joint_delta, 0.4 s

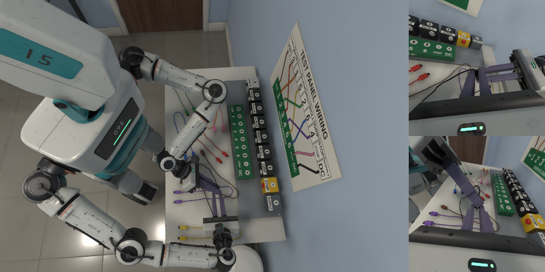R joints 68 13 -70 35 -56 93 -103, 511 -13 120, -42 76 -50, 87 49 0, 15. L joints 84 10 -108 113 -152 94 152, 502 2 137, 79 4 -61, 42 -76 50, 11. Torso joints 332. Base. Camera 503 -131 1069, -15 33 -93, 90 43 1

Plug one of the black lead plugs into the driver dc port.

R501498501493502504497522 L500501499502498501502489 B500500500
